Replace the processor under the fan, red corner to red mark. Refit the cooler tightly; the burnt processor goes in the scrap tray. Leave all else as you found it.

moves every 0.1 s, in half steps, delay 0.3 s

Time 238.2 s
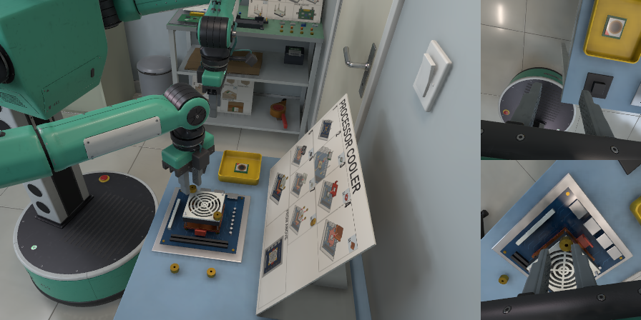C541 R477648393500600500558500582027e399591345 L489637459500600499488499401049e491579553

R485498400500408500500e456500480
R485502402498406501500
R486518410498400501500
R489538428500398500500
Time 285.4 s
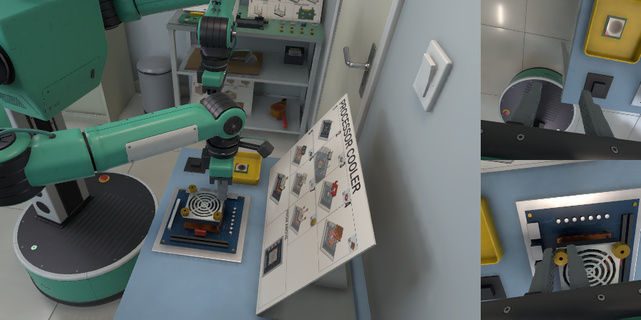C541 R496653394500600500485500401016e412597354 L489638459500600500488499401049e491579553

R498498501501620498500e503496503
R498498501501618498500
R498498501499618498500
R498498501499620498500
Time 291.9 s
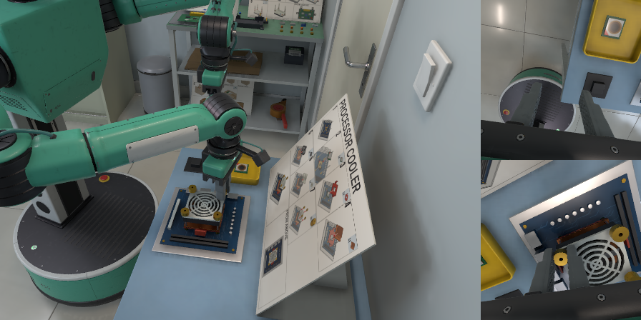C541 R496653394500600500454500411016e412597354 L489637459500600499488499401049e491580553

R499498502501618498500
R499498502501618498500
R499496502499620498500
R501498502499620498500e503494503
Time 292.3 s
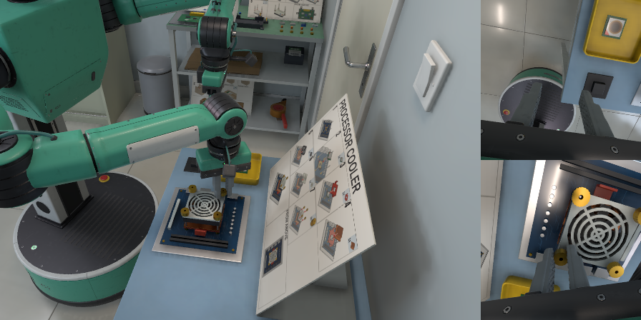C541 R496653394499600500403499477016e412598354 L489637459500600499488499401049e491580553

R501498502499620496500
R501498502499620496500
R501498502499620498500
R501498502499620498500
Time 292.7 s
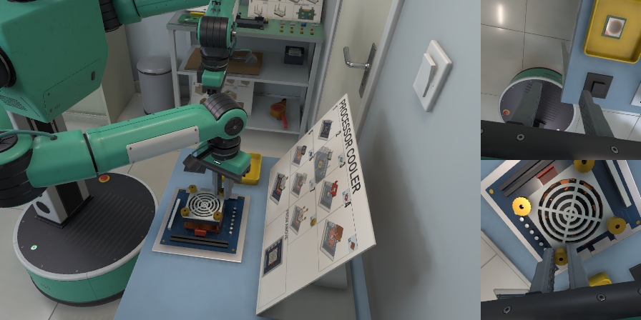C541 R495653394499600500419499559016e413598354 L489637459500600499488499401049e491580553

R500498500499620496500
R502498499499618496500
R502498499499620496500e503494503
R502498499499620498500
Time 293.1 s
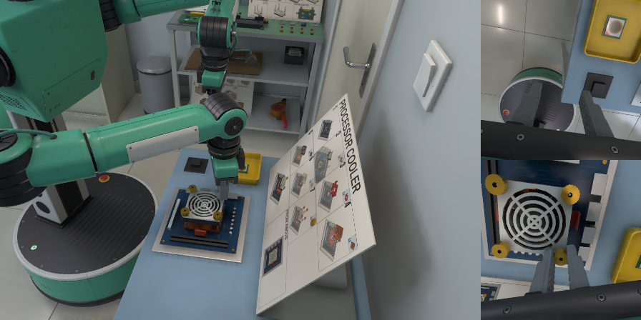C541 R495653394499600500492500600016e413597354 L489637459500600499488499401049e491580553

R502498499499620498500
R502498499499620498500
R502498499499620498500
R499498498499620496500
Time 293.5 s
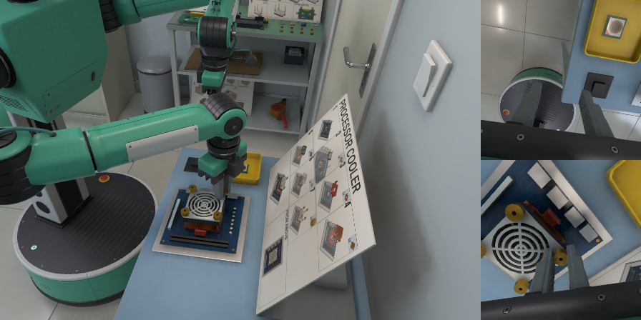C541 R495654394499600500570500572016e412596354 L489637459500600499488499401049e491581553

R499498498499620496500
R499498498499620498500e503492503
R499496498499612498500
R499496498499572498500
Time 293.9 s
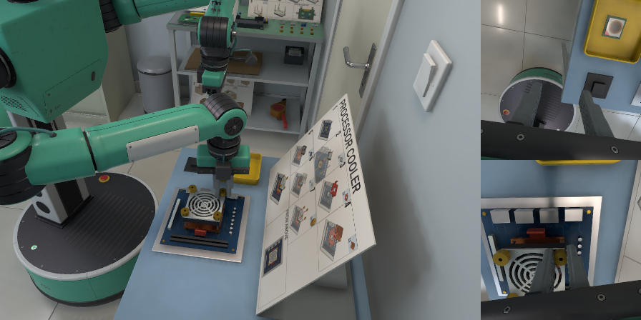C541 R496654394500600500600500493016e412596354 L489637459500600499488499401049e491580553

R499496498499528498500
hold
hold
R499496498498452501511
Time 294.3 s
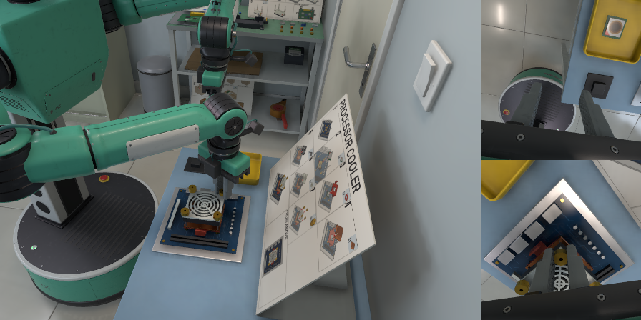C541 R496654394500600500576501435016e412595354 L489637459500600499488499401049e491581553

R499496498498404501500
R498496501500380500500
R496498501500380500500
R498498501500380500500
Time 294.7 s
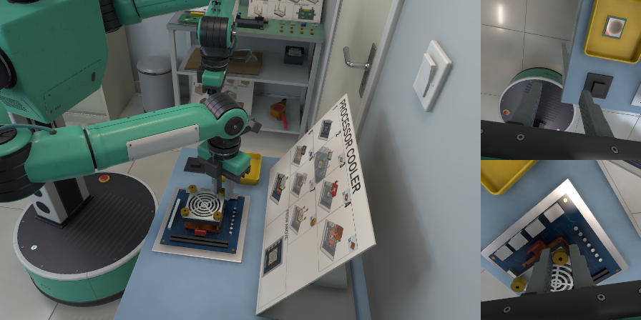C541 R496653394499600500588500452027e412595354 L489637459500600499488499401049e491581553

R498498501498380501500
R498498501498380501500
R499498502499380502500
R498498501501380502500e505500503
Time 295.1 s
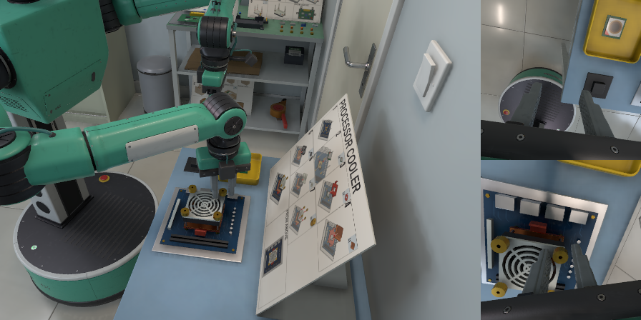C541 R496653394500600500593500536027e412596354 L489637459500600499488499401049e491581553

R498500501501382502500
R498498501500382500500
R499502502500380500500
R498496501500380500500
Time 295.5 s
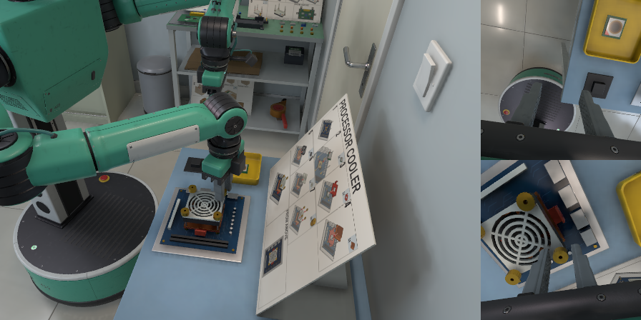C541 R496653394500600500534500594027e413597354 L489637459500600499488499401049e491580553

R498498501498382501500
R498498501499380502500
R499498502501380502500
R498496501501380502500
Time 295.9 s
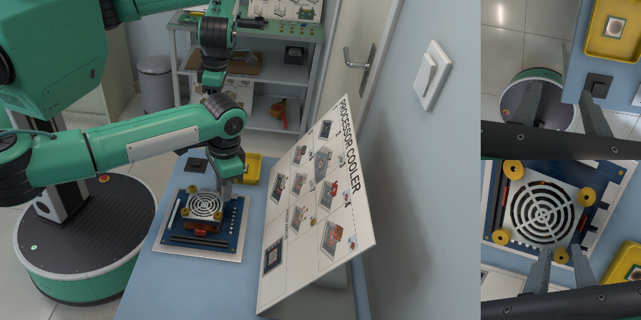C541 R496653394500600500451500587027e412597354 L489637459500600499488499401049e491579553

R498498501500382500500
R498498501500382500500
R498498501501382502500
R498498501499380502500
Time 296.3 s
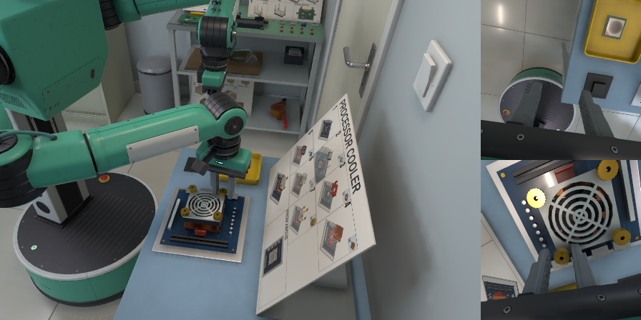C541 R496653394500600500402500519027e412598354 L489637459500600499488499401049e491579553

R499498502498380501500
R499498502500380500500
R498498501501382502500
R498498501499382502500
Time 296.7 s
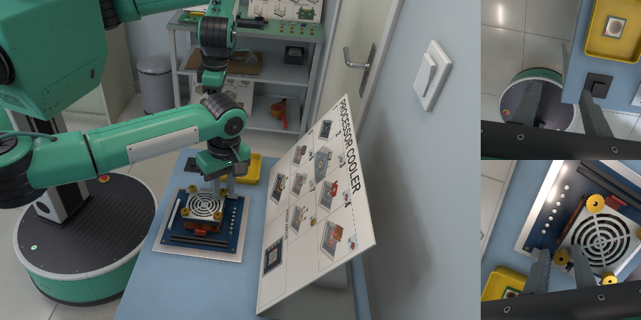C541 R496653394500600500421500438027e412598354 L489637459500600499488499401049e491579553

R499498502498388501500
R499498502500428500500
R498498501500474500500
R498498499500496500500
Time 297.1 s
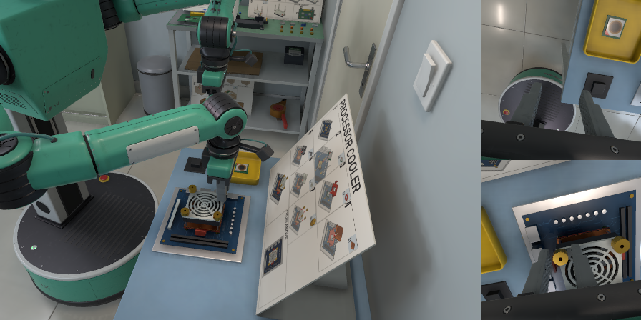C541 R496653394500600500495500400027e412599354 L489637459500600499488499401049e491579553

R498498501
hold
hold
hold
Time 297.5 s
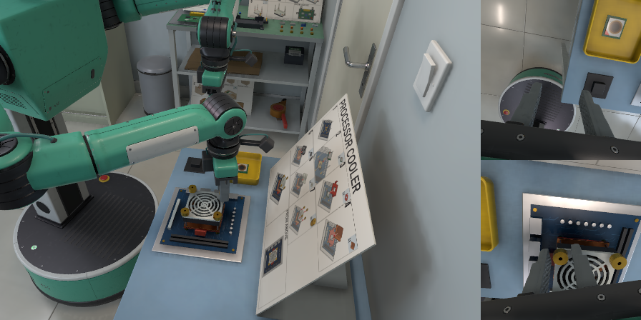C541 R496653394500600500517500401027e412599354 L489637459500600499488499401049e491579553

R498498501500548500483
R498498501500596500500
R498498501500616500500
R498498501499618498500
R498498501499620498500
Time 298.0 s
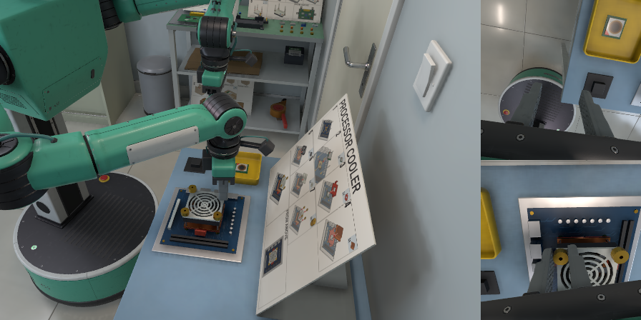C541 R496653394500600500494500400017e412599354 L489637459500600499488499401049e491579553

R498498501499618498493
R499498502499620498504
R499498502501618498500
R499498502501620498500e502498501
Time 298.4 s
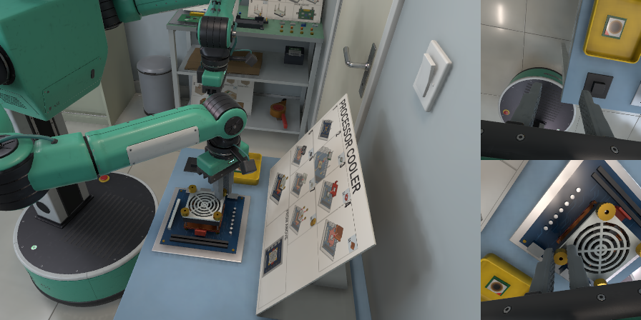C541 R496653394500600500421499439016e412599354 L489637459500600499488499401049e491579553

R499498502501620498500
R499498502499618498500
R501498502499618498500
R501498502499620498500
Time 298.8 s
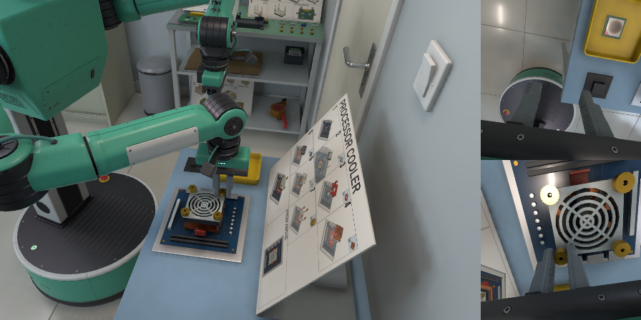C541 R495653394500600500402500520016e412599354 L489637459500600500488499401049e491579553

R501498502499620498500
R501498502499620498500
R500498500499620498500
R500498500499618498500e504496501
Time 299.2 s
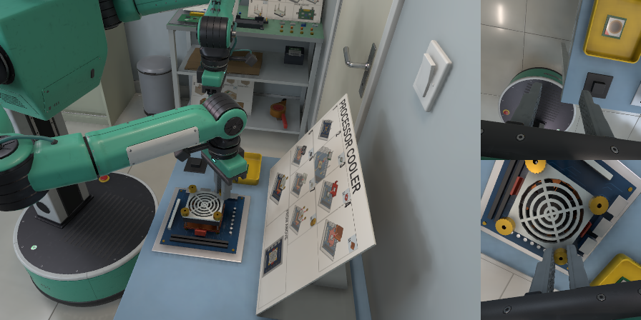C541 R495653394499600500451500587016e413600354 L489637459500600500488499401049e491579552

R500498500499618498500
R500498500499620498500
R500498500498620499500
R500498500498620499500
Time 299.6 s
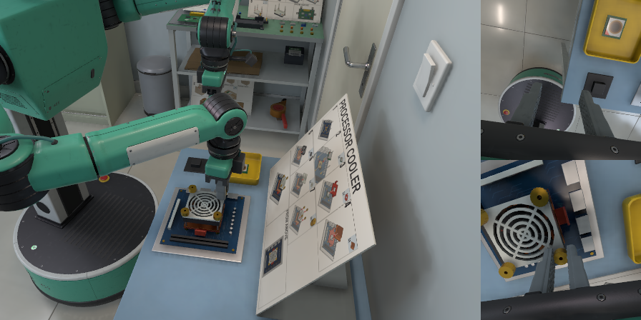C541 R495653394499600500534500594016e413600354 L489637459500600499488499401049e491579553

R500498500499620498500
R500498500499620498500
R500498500499618498500
R500498500499618498500
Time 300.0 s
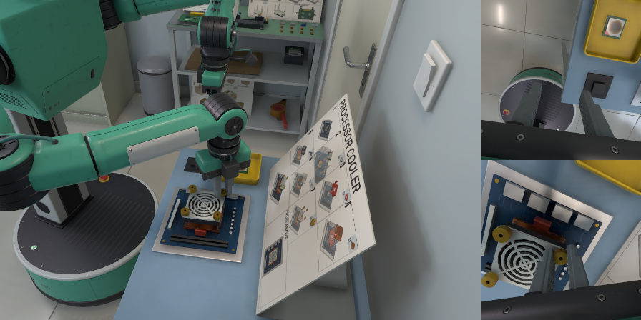C541 R495653394499600500593501536016e413600354 L489637459500600499488499401049e491579553

R500498500499612498500
R500498500499572498500
R500498500499530498500
hold
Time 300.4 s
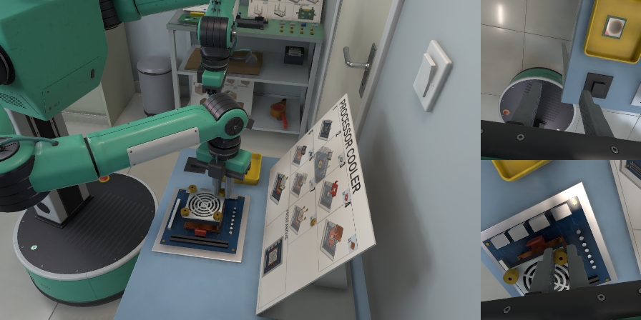C541 R496653394499600500588501453016e413600354 L489637459500600499488499401049e491579553

hold
R498498501498450499511e503492503
R498498501498402501500 Le501502498
R498498501500382500500
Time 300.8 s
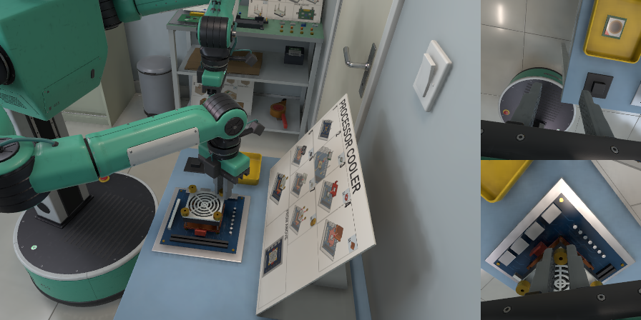C541 R496653394499600500576501434016e413601354 L489637459500600499488499401049e491579553

R498502501501380502500e502502501
R500494500500380500500
R496496501500380500500
R498498501500380500500
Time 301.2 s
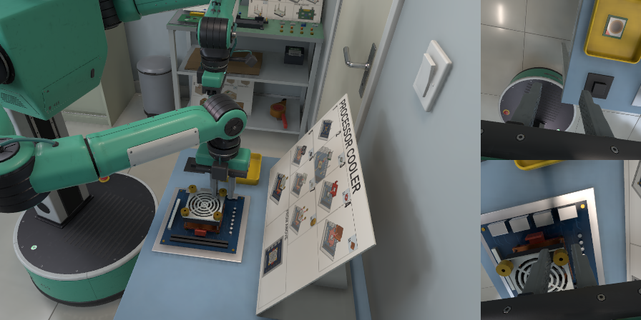C541 R496654394500600500600500493027e413601354 L489638459500600500488499401049e491579553

R498500501498382501500
R499498502498380501500
R498498501501380502500
R498498501501380502500
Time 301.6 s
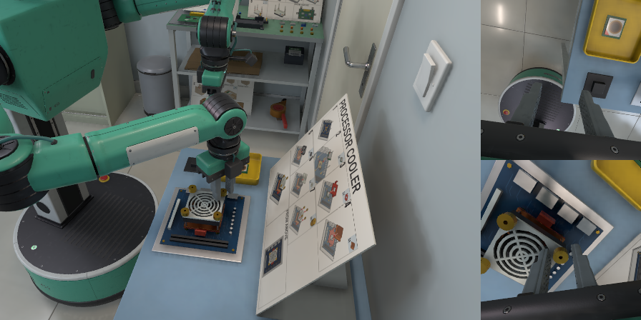C541 R496653394500600500570500572027e412600354 L489637459500600499488499401049e491579553

R498498501500382500500
R499496502500380500500
R498498501500380500500
R498498501501380502500e503496503
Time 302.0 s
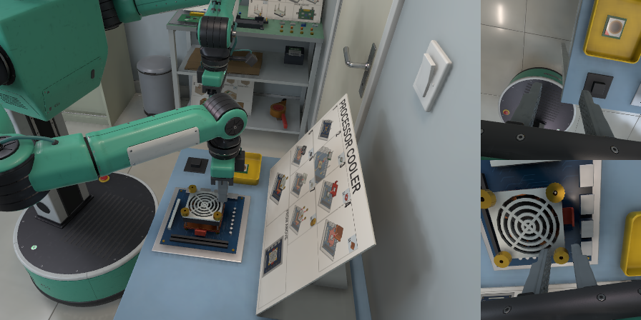C541 R496654394499600500491500600027e413600354 L489637459500600499488499401049e491580553

R498498501501380502500
R499498502500380500500
R498500501500380500500
R498498501498380501500
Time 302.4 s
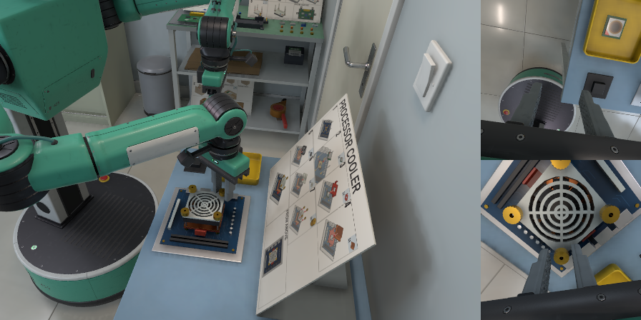C541 R496653394499600500419500559027e412600354 L489637459500600500488500401049e491579553

R498496501498380501500
R498498501501382502500
R498498501501380502500
R498498501501380502500
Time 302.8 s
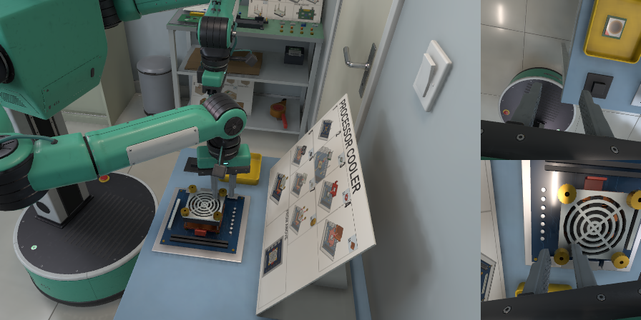C541 R496654394500600499403500477027e412599354 L489637459500600500488500401049e491579553

R499496502500382500500
R499498502498382501500
R498498501498388501500
R498498501500428500500
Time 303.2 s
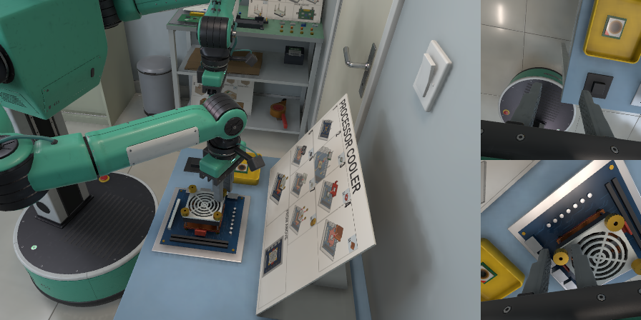C541 R496653394500600500454500411027e412599354 L489637459500600499488499401049e491579553

R498498501500472500500
hold
hold
R498498501500548500482
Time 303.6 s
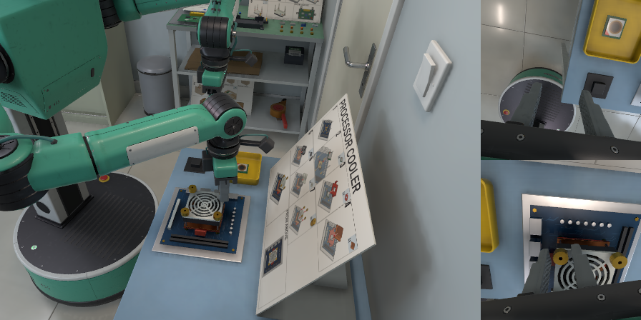C541 R496653394500600500516500401027e412599354 L489637459500600499488499401049e491579553

R498498501500596500500
R498498501500620500500
R498498501499620498500
R498498501499618498500
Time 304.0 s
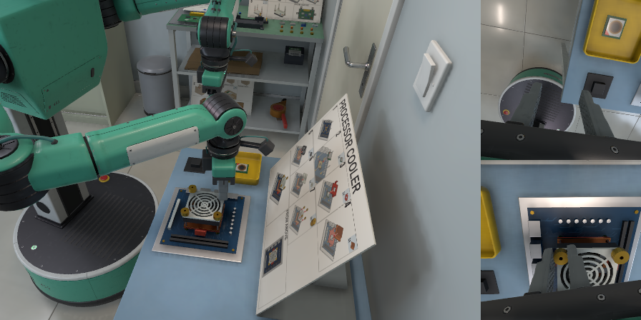C541 R496653394500600500495500400017e412599354 L489637459500600499488499401049e491579553

R498498501501620498500
R499498502501622498500
R499498502499620498500
R499498502499620498500
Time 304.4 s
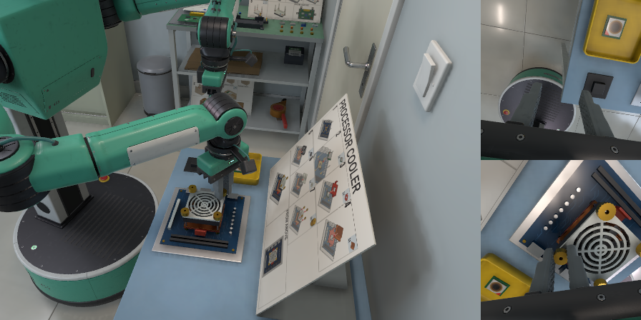C541 R496653394499600500421499438016e413600354 L489637459500600499488499401049e491579553

R499498502499620498500e503500503
R499498502499620498500
R499498502499620498500
R499498502501620498500
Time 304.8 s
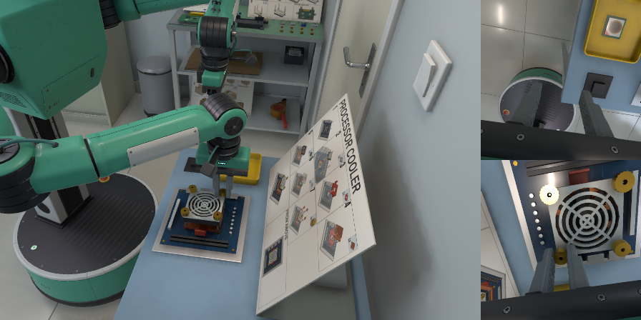C541 R495653394500600500402500521016e413601354 L489637459500600499488499401049e491579553

R499498502499614498500
R499498502499594498500
R501498502499570498500
R500498500499558498500e502494501
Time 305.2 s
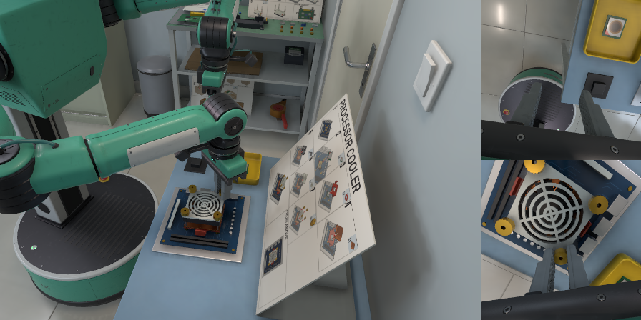C541 R495653394500600500452500588016e412601354 L489638459500600500488500401049e492578552

R500498500499554498500
R500498500499554498500
R500498500499556498500
R500498500499556498500
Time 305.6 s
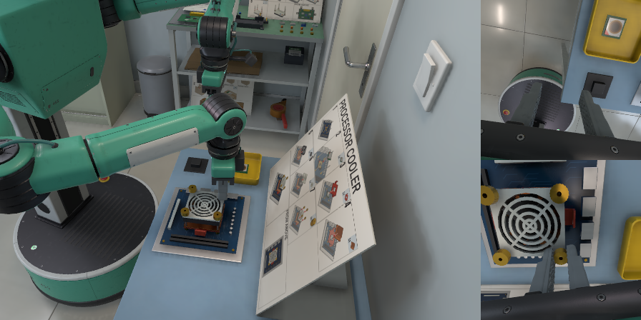C541 R495654394500600500501500600016e412601354 L489637459500600499488499401049e491579553

R500498500499554498500
R500498500499554498500
R500498500499556498500
R500498500499556498500
